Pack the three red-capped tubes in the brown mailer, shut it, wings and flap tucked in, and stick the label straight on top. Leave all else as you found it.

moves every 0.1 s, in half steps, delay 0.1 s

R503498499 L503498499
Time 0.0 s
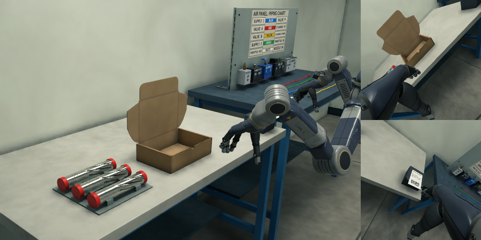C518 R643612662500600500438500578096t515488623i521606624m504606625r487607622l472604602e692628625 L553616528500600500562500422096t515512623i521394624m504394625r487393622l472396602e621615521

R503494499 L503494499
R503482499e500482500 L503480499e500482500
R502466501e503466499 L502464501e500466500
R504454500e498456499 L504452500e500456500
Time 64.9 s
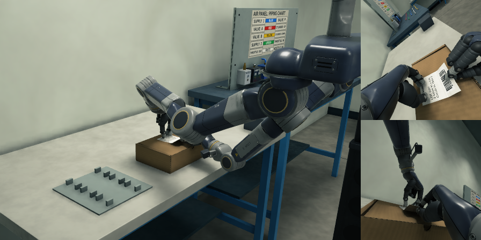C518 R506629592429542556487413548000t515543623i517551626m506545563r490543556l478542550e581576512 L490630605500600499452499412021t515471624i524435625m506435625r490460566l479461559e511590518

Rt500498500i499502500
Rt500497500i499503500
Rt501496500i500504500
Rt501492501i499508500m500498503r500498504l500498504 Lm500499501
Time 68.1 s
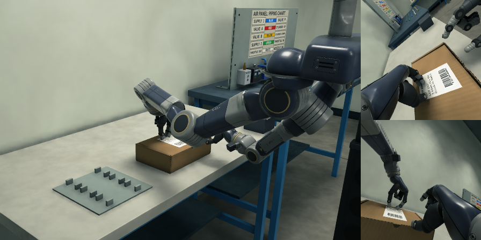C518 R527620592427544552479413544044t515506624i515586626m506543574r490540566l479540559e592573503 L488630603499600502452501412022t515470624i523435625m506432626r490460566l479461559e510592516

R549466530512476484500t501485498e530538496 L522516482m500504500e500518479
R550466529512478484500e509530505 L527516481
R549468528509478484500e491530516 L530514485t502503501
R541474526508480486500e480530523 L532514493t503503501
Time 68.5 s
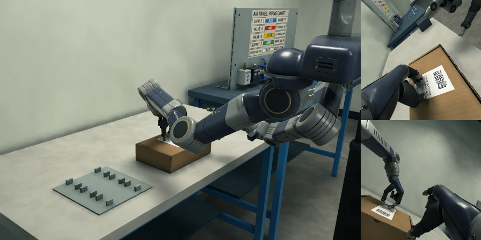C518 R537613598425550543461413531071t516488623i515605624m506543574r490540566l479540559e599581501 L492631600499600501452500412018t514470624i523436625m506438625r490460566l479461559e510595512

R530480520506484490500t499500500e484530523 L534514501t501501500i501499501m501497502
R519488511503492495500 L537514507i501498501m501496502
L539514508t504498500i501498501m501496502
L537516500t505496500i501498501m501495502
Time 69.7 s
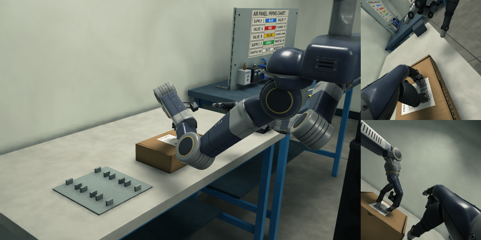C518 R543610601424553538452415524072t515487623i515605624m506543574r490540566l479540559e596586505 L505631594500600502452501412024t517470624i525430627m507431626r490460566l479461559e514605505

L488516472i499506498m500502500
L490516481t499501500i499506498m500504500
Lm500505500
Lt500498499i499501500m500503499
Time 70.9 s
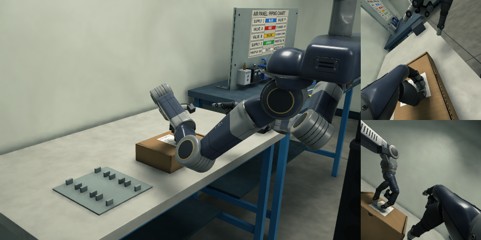C518 R543610601424553538452415524072t515487623i515605624m506543574r490540566l479540559e596586505 L503631590500600500452500412011t516464623i523440624m506438624r490460565l479461558e514606502

Lt499509502i502492502m501496502
L501500498t499517502i501484502m501488502
L502480497t499521501i501480501m500483501
L500456488500498500500t499512500i501485500m500487501
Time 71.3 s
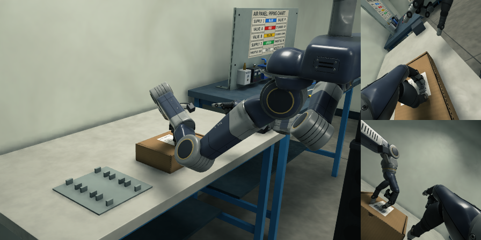C518 R542610601424553538452415524072t515487623i515605624m506543574r490540566l479540559e596586505 L503631590500600499452499412032t515477625i524429626m507431626r490460566l479461559e514606502

L494438467503494499500t500508499i500491499m499490499
L486438444503490499500t500511499i499490499m500487499e484496463
L482446427504488498500t500519500i499484500m500481500
L478454421505488499500t501520500i500479499m500477500
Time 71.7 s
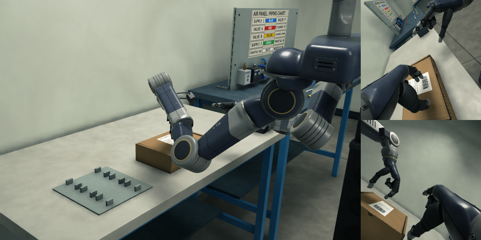C518 R542610601424553538452415524072t515487623i515605624m506543574r490540566l479540559e596586505 L500618581500600502457501410063t515492624i524413625m506414625r490460566l479461559e511605498

L477458420505488499500t500517499i500485499
L477458423504488498500
L479458424504488498500t500504499
L483464433502488497500
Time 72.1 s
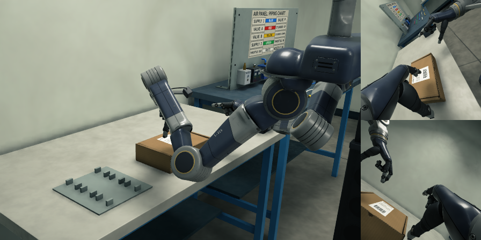C518 R542610601424553538452415524072t515487623i515605624m506543574r490540566l479540559e596586505 L495609563501600506466506406096t515511623i524394624m506394625r490460566l479461559e512607487

L488474452502492497500
L495484472501496498500
L499492490
hold
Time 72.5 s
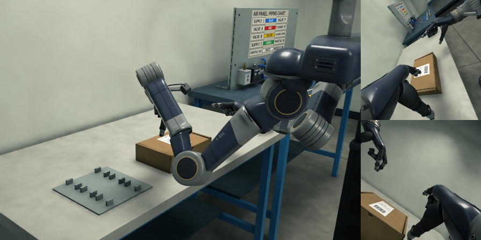C518 R542610601424553538452415524072t515487623i515605624m506543574r490540566l479540559e596586505 L492604554502600508472509405096t515512623i524394624m506394625r490460566l479461559e512608482

hold
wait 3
L503498502
hold
L503500502
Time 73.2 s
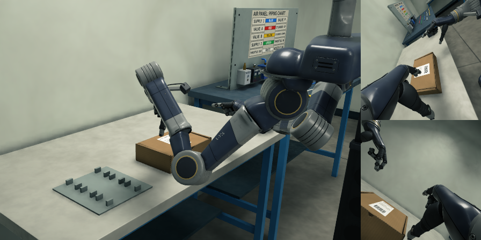C518 R542610601424553538452415524072t515487623i515605624m506543574r490540566l479540559e596586505 L492604554502600508471508405096t515512623i524394624m506394625r490460566l479461559e512607482

L504500500
hold
hold
hold
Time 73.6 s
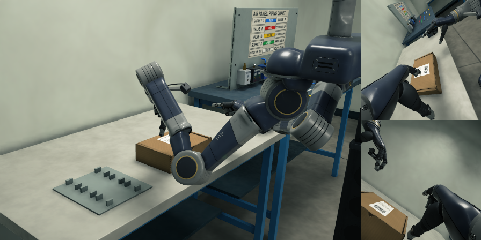C518 R542610601424553538452415524072t515487623i515605624m506543574r490540566l479540559e596586505 L492604554502600508471508405096t515512623i524394624m506394625r490460566l479461559e512608482

hold
hold
hold
hold
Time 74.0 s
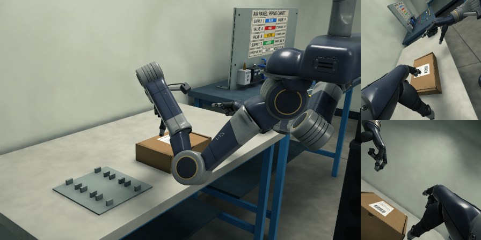C518 R542610601424553538452415524072t515487623i515605624m506543574r490540566l479540559e596586505 L492604554502600508471508405096t515512623i524394624m506394625r490460566l479461559e512608482

done
